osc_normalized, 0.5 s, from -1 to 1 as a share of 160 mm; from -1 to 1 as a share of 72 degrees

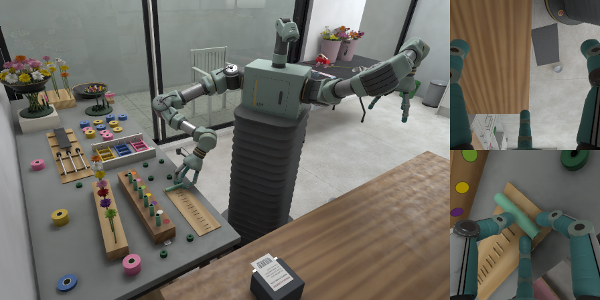R 461 -262 27, 54 -30 -79, -69 38 -62, 34, tips 0 -25 147, 22 12 146, -21 12 146. L 47 503 405, 0 0 -100, 0 -100 0, 142, tips 0 82 147, 71 -41 147, -71 -41 147. Base. Camera 1363 370 858, -78 -36 -51, -44 90 4

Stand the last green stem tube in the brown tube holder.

[0.000, 0.000, 0.000, 0.000, 0.000, 0.000, 0.91, 0.000, 0.000, 0.000, -0.084, -0.049, -0.030, 0.080, -0.044, -0.025, 0.000, 0.000, 0.000, 0.000, 0.000, 0.000, -1.00, 0.000, 0.000, 0.000, 0.000, 0.000, 0.000, 0.000, 0.000, 0.000, 0.000, 0.000, 0.000]
